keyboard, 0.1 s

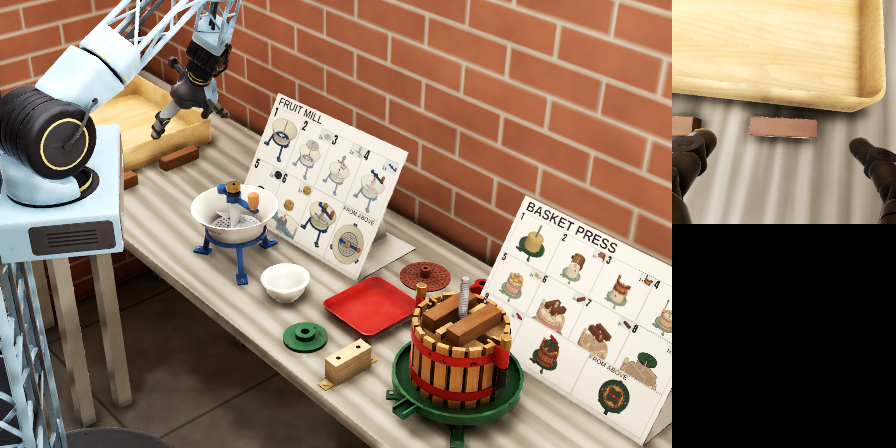R -391 1083 2227, -35 85 39, 72 -2 70, 130, tips 0 -78 176, 30 124 157, 0 75 178, -30 119 162. Base. Camera 1218, 0 53 85, 100 0 0

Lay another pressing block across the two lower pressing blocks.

> a5 f11 w8 i1 j1
